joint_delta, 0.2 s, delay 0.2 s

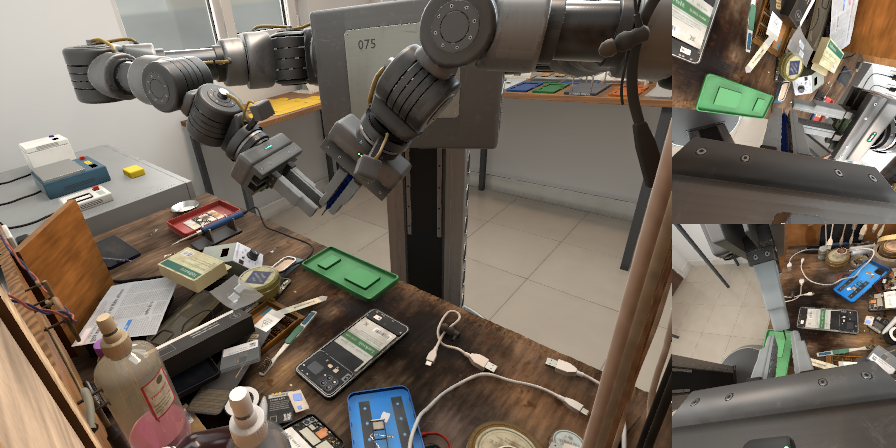R joints 97 47 -98 133 -35 1 -89, 418 -72 168, 7 76 -64, 100 -9 0, 20. L joints 93 23 -83 119 -56 4 5, 422 -38 175, -6 -64 -77, -7 -76 64, 8. Torso joints 618. Base. Camera 915 199 425, -80 -38 -47, -37 92 -11

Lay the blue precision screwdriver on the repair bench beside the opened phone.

R486483499494504482497500 L500500500500500500500492 B500500500
